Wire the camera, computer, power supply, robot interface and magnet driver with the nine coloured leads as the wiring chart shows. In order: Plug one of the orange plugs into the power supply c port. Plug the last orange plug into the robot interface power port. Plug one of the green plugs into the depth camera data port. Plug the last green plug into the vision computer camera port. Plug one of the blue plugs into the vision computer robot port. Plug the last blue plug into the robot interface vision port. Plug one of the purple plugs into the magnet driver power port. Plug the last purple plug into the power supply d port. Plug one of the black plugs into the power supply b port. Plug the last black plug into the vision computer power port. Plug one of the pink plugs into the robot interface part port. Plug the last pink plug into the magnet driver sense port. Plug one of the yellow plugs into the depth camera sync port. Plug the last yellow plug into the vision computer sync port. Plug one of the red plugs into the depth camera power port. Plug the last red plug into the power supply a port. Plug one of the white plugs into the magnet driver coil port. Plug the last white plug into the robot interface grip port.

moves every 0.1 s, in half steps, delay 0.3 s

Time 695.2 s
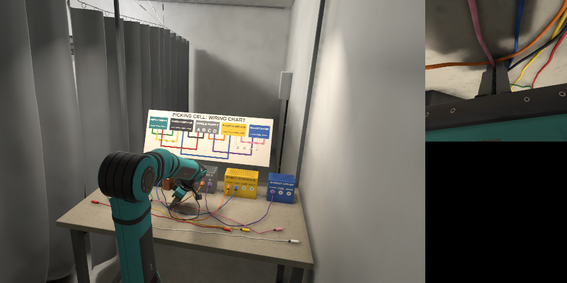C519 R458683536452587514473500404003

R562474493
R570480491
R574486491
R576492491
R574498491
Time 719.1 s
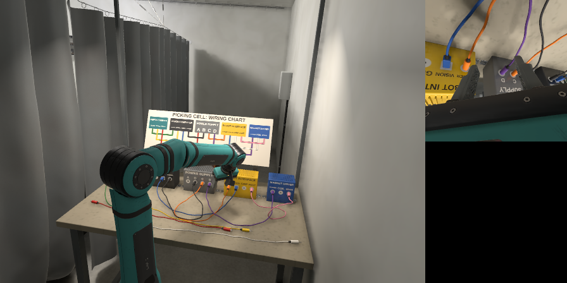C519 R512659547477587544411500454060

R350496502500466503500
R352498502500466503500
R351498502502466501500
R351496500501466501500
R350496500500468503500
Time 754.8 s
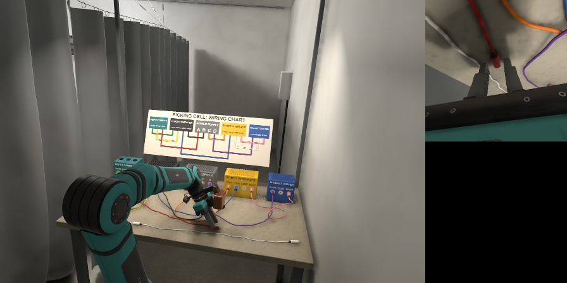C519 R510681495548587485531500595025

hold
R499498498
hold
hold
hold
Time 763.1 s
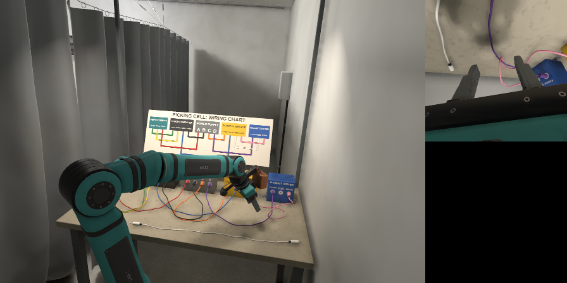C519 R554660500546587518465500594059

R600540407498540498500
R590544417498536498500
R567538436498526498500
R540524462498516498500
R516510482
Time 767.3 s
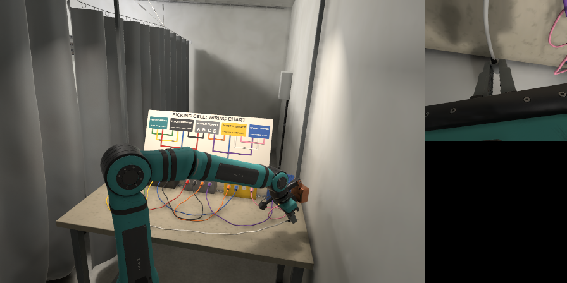C519 R590665489546587519461500592012

R498496588503452499500
R499502588503452500500
R499504588503452500500
R497510586501452501500
R497514586501452502500
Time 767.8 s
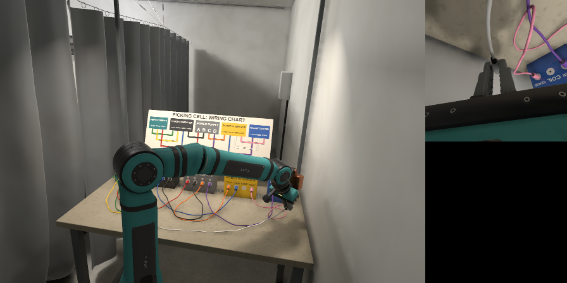C519 R590663507537587533433501574012

R498518586501452502500
R501520584502452499500
R500522581502454499500
R504522577502460499500
R503522567501468502500
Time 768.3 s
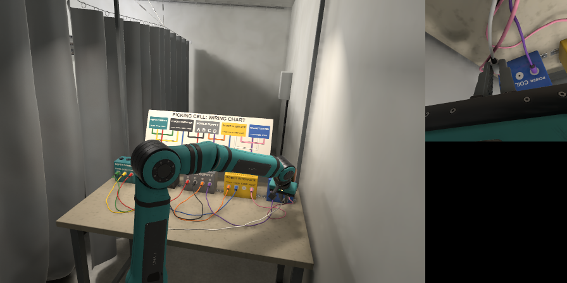C519 R590665525523587544412500547012

R505514544501480502500
R502508522
R499498506502496500500
hold
hold
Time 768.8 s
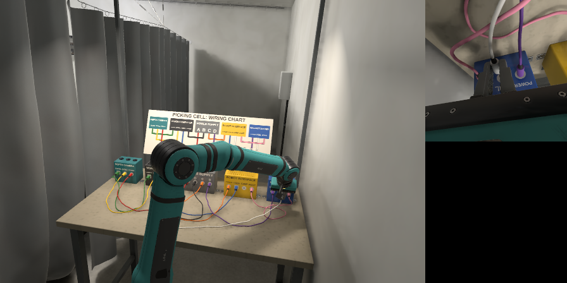C519 R591670541510587548402500522012

hold
R500498510
R504498520
R505498525
R505498523
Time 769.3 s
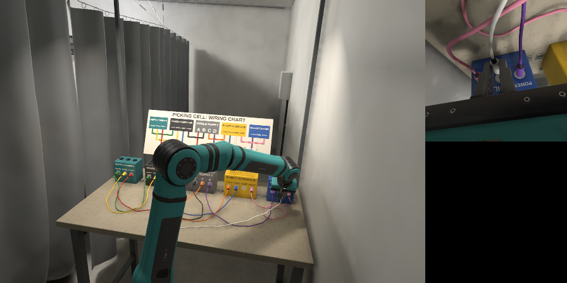C519 R591670542510587549402500520012

R502496520
R501496516502500498500
R502496518
R502498520
R503498522
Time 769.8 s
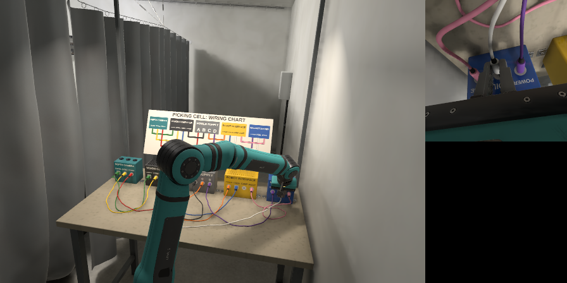C519 R592670546510587549402500520012

R504498520
R504498518
hold
R501498506
R498498502
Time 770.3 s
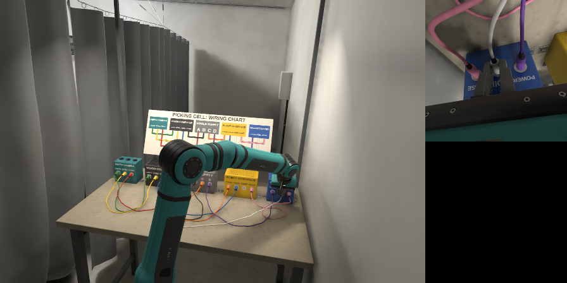C519 R592670549510587548402500520012

R498498498
R497498495
hold
hold
R497498496500500500510
hold
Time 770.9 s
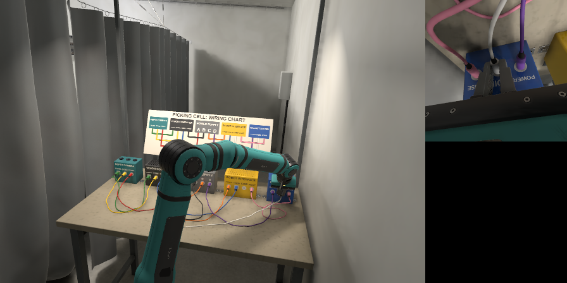C519 R592670549510587549402500520012

hold
hold
R495492495
R480470484500494500500
R459444470500486500540
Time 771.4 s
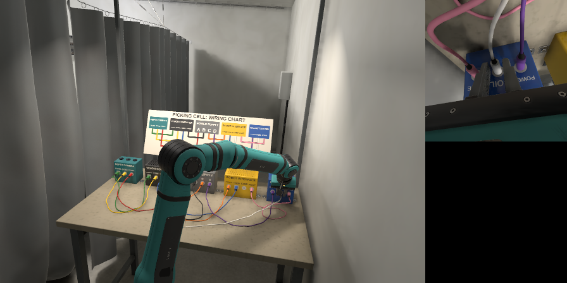C519 R592670549511586549402501520022

R424440456500474500540
R393450450500464500531
R373472447500458500500
R363484448500454500500
R361492448500452502500
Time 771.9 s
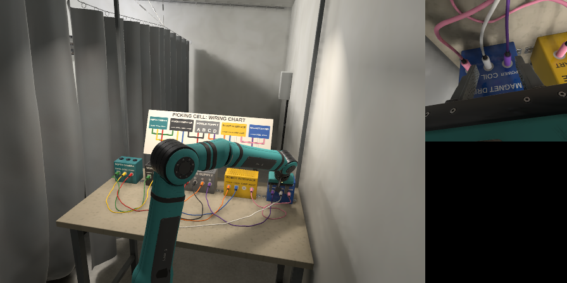C519 R585663544506587550401501511072

R358496448500452502500
R359498450498452502500
R359498449498452502500
R358498448500452502500
R359500448499452502500
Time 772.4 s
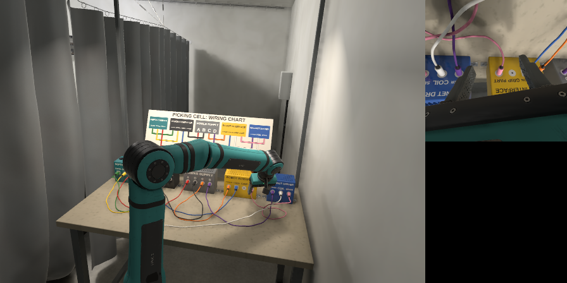C519 R557661534490587549402501479074

R359500448499452502500
R360500446499452502500
R359498445499452502500
R359498445499452502500
R360498446499452502500
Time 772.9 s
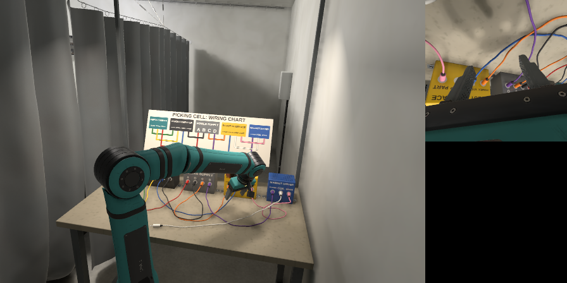C519 R528661524475587543415501448074

R362500446499452502500
R363500445499452501500
R362500445500452503500
R362500444500452503500
R363500444499452503500
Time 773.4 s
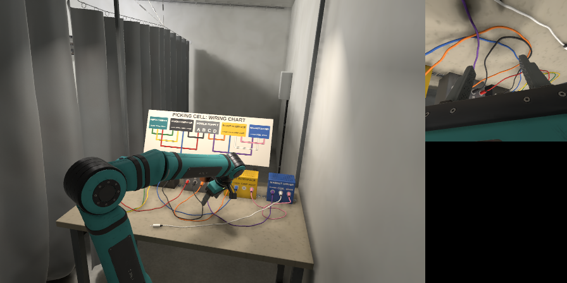C519 R500661513462587531437500422074

R363500444500452500500
R367500444500452500500
R376498448501456502500
R393498455499462503500
R428498469499474502500
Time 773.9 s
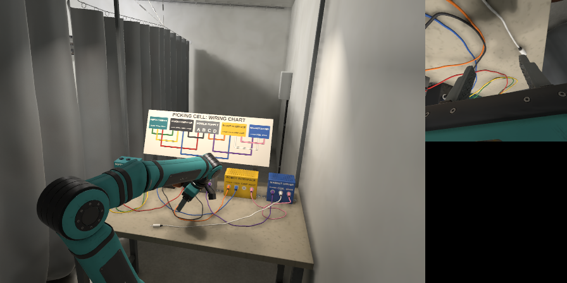C519 R471662502454587517466500406074

hold
hold
hold
hold
hold
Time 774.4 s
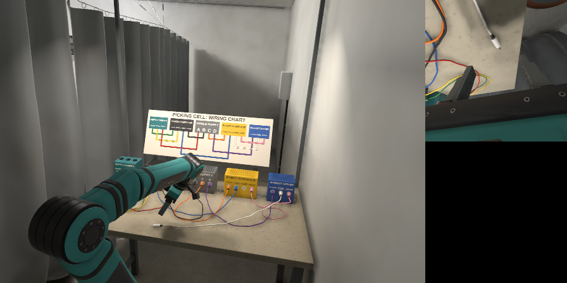C519 R455661495451587506487500401074

hold
hold
R500500500
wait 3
R488538500502486500460
R474574501502472500460
R466598502502464502462
R466594500500466502500
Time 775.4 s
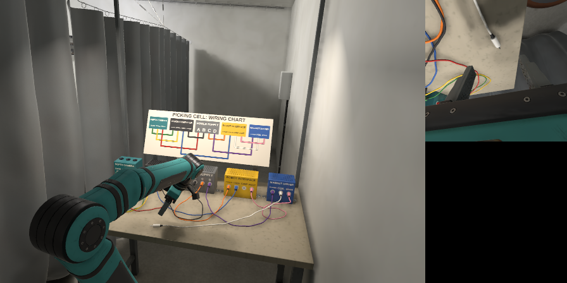C519 R454662495451587506487500401073

R472578498500476500500
R480558497500488500500
R488534495
hold
hold
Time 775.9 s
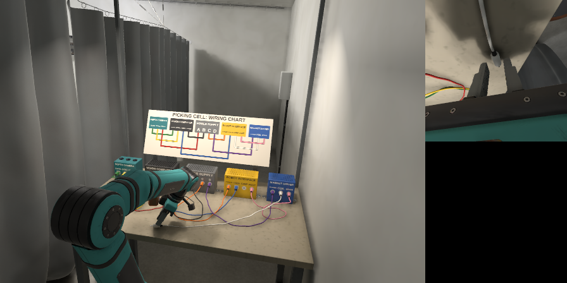C519 R448680495450587496508500400026

R500498498500500500474
hold
hold
hold
hold
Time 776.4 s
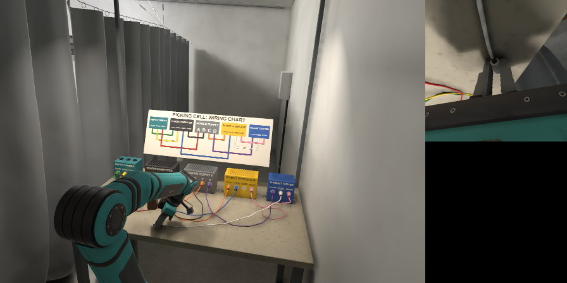C519 R447683495450587496509500400012

hold
R502472502500508500500
R508444505500516500500
R527424514502530500500
R547422524502540500500
R568430535500546500500
R580442542500548500500
R590456546500548500500
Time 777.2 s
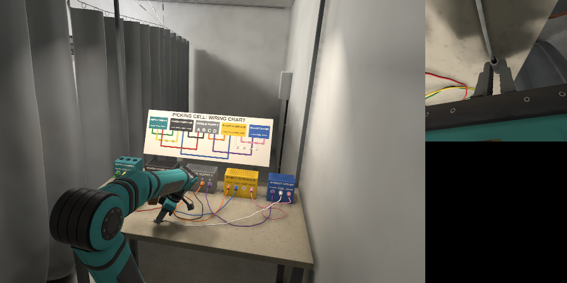C519 R449676496450587499501500400012

R595468547500550500500
R597478547499550498500
R601484548501550497500
R601488548501550497500
R603492548502550499500
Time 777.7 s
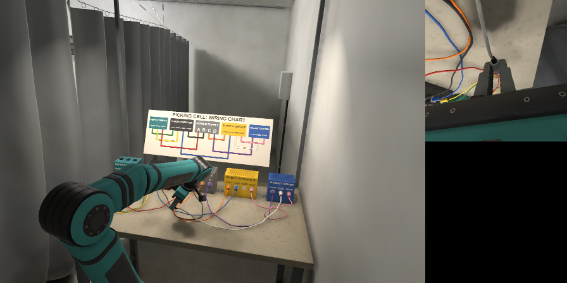C519 R465665505452586516468500405012

R603494550500550500500
R603498549500550500500
R605498549500552497500
R605500547500552497500
R604500546501550499500
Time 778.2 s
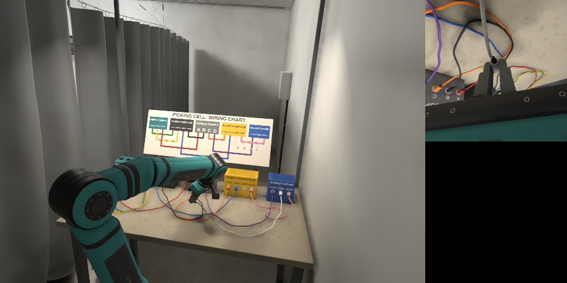C519 R485662515461586532437500423012

R605500547501550498500
R606502547501550498500
R605504547501550498500
R604504546501550498500
R602506545501550498500
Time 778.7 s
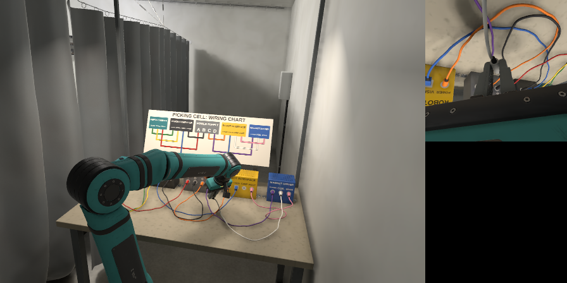C519 R507662525474586543414499450012

R603510546501552498500
R602514547500552498500
R592520556500550498500
R583524564500548498500
R561528569500542498500
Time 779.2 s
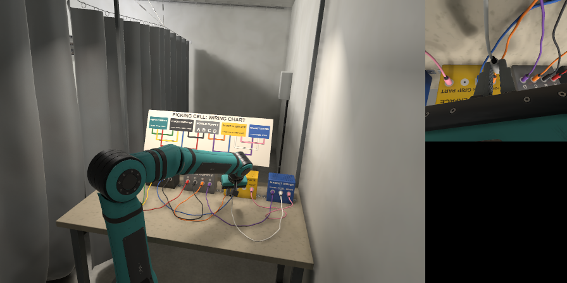C519 R529663535491586549401499483012

R539526566500534498500
R520518548
hold
hold
hold
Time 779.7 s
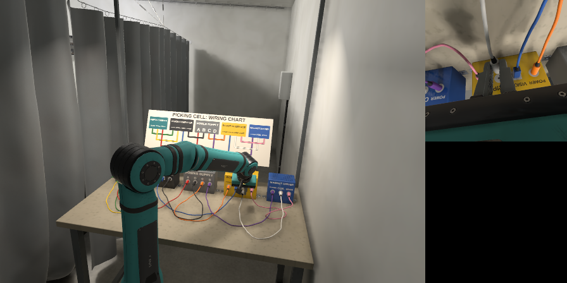C519 R545669547507587549401499516012

hold
hold
hold
R496496499
hold
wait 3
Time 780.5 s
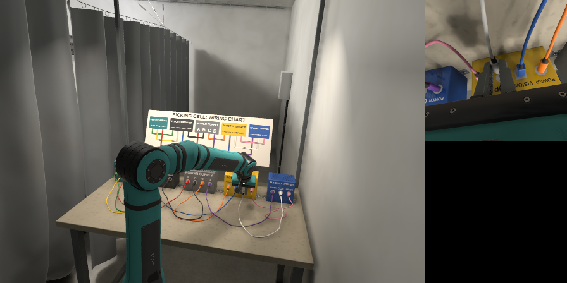C519 R546670551510587549402500520012

R500496508500502500500
R502496518
R502496522
R503496522
R502496518
R504498518502500500500
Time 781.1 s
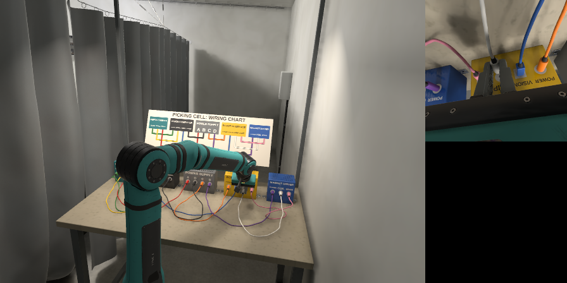C519 R546670552510587549402500520012

R504498518
R502498520
R503498522
R502496520
R504498518
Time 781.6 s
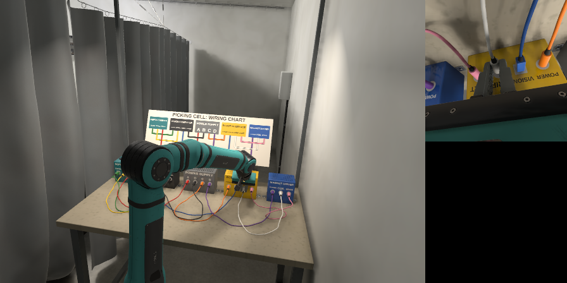C519 R546670556510587549402500520012

hold
R501498504
R498498500
R497498496
R497498495
hold
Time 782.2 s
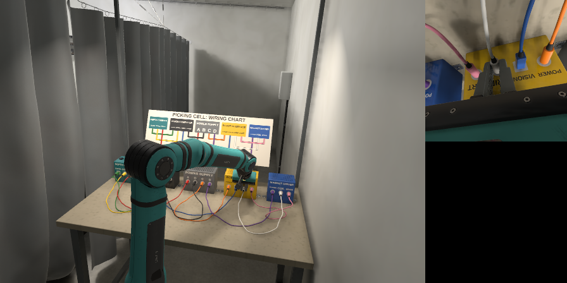C519 R547670559509587548402499520012

R497496495
hold
R497496495
hold
hold
R497496495498500500510
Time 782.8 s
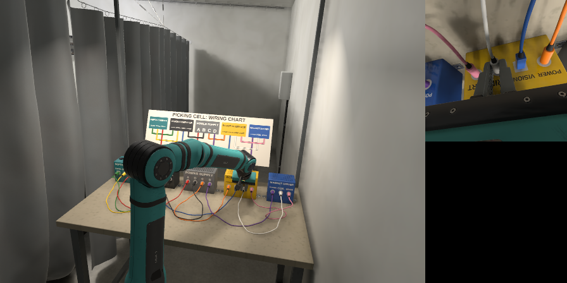C519 R547670558510586550402500520012

hold
hold
hold
R492480489
R480446474502500500500
R462416455504500499538
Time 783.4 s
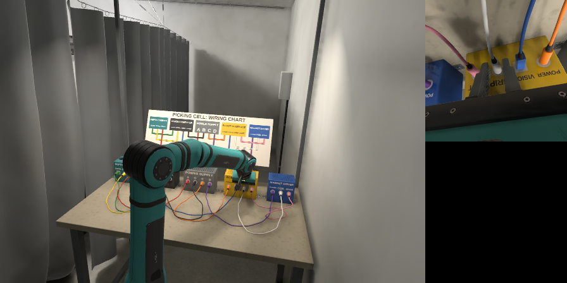C519 R547670558510587549402500521022

R440404437506500499500
R421408427508500498500
R408414421508500498500
R403420420508500498500
R399424419508500498500
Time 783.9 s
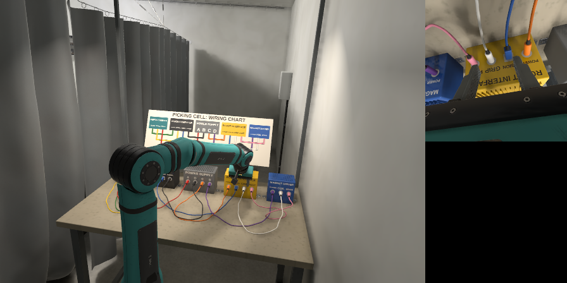C519 R540657551510586551402500521060

R399426419508500498500
R399428417508500498500
R399428419508500498500
R399428419508500498500
R399428420506498499500
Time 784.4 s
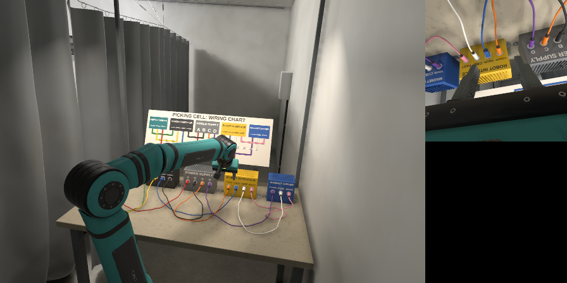C519 R520641534512582556402500521060

R398428418508498498500
R400428417508500500500
R401428417508500500500
R401426419508500500500
R401428419
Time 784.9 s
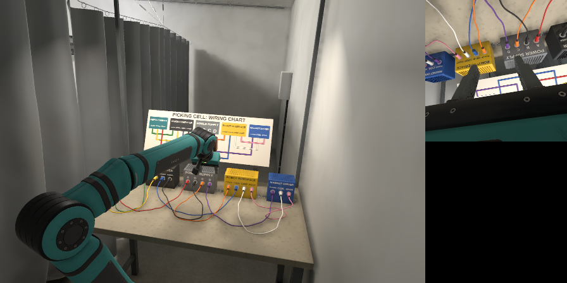C519 R499627518513579560402501520060

R406430422506500499500
R413436429506500499500
R433452445506498499500
R460470468504498501500
hold
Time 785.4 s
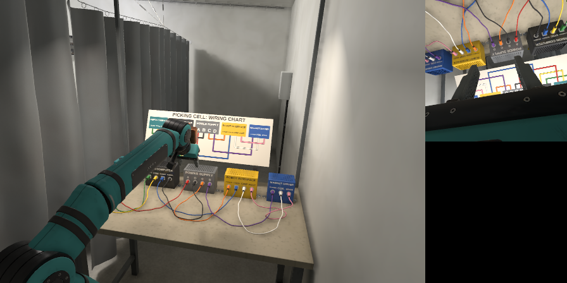C519 R479612501514575564402501521060

R496496499
hold
hold
hold
hold
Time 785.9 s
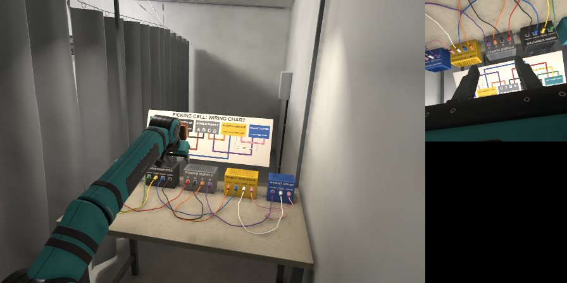C519 R472607495514574566402500520060

R503500504
hold
hold
R500500502
R500500502
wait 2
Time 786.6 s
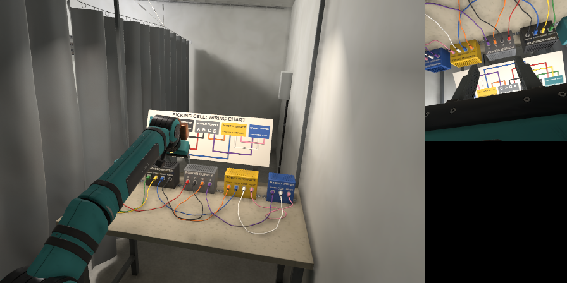C519 R472607496513574566402500520060

hold
hold
hold
hold
hold
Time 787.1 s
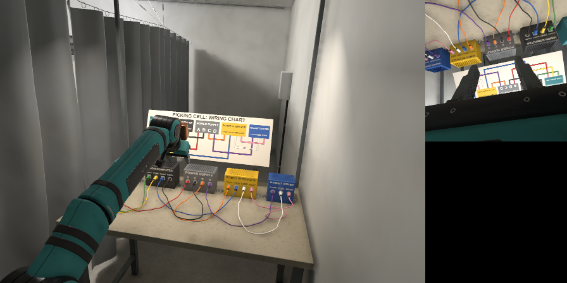C519 R472607496513574566402500520060

hold
hold
hold
hold
hold
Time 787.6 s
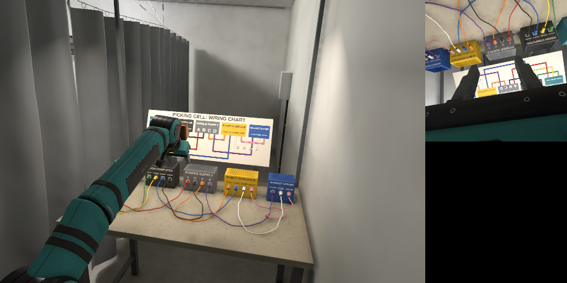C519 R472607496513574566402500520060

done
